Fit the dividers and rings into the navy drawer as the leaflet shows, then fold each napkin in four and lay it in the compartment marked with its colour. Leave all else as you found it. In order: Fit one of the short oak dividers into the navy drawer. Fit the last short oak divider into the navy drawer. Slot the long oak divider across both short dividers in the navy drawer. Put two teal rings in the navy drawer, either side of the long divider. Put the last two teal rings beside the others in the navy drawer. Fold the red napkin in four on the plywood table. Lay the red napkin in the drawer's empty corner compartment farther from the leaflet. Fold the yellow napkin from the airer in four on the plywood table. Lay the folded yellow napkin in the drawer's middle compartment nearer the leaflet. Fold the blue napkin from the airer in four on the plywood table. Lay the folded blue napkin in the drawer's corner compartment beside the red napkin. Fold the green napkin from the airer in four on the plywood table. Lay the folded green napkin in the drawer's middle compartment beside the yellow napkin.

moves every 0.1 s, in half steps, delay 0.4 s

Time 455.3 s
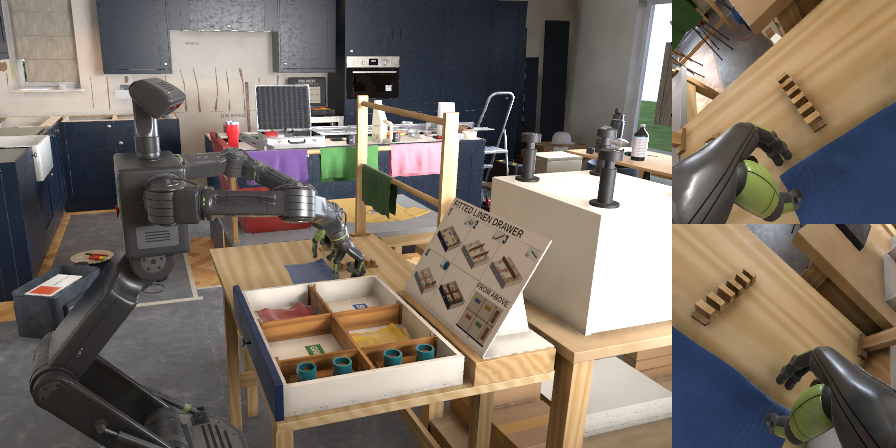C516 R509668684478597493592523530038t515520625i523573626m507573625r490540566l479539559e476590609 L491667737478597493408477469038t515480624i524427626m506427626r490460566l478461559e411591762

R485466494505500489500 L485466494503500490500e478472517
R489478495 L490478497501500494500
L494494499
R500500500500500500500
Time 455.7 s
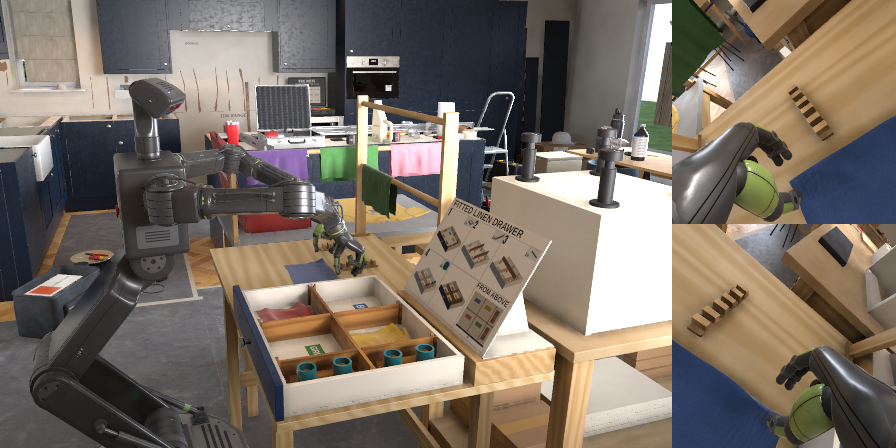C516 R509661684487599496594513531038t515520625i523573626m507573625r490540566l479539559e477585606 L491660737487599496406487469038t515480624i524427626m506427626r490460566l478461559e408587765

hold
R498500498500498500500 L498502498500502500500
R498500500500494498500 L495502493500506498500
R499498504502488498500 L490500489500512498500
